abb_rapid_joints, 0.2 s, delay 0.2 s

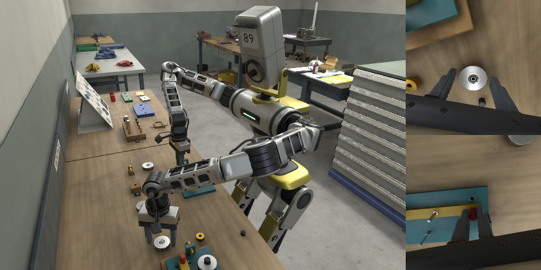R joints 117 44 -127 128 -84 65 -103, 336 -167 44, 0 0 -100, 0 -100 0, 15. L joints 101 23 -122 67 112 -70 90, 556 172 23, 0 0 -100, 80 -61 0, 64. Torso joints 378. Base. Camera 745 778 690, -43 -78 -44, -87 49 0
T_ROB_R: MoveAbsJ [117.2,43.8,-126.9,128.0,-84.3,64.8,-103.4], vmax, fine, tool0;
T_ROB_R: g_MoveTo 14.6;
T_ROB_L: MoveAbsJ [101.3,22.6,-122.3,66.6,111.9,-69.6,89.7], vmax, fine, tool0;
T_ROB_L: g_MoveTo 63.7;
Set_torso [377.6];
Set_base [0.0,0.0,0.0];

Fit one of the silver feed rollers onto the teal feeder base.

T_ROB_R: MoveAbsJ [113.8,44.8,-124.5,127.8,-86.6,66.4,-102.8], vmax, fine, tool0;
T_ROB_R: g_MoveTo 0.4;
T_ROB_L: MoveAbsJ [100.5,22.4,-122.5,66.2,111.7,-69.0,89.6], vmax, fine, tool0;
Set_base [-0.2,0.0,0.0];
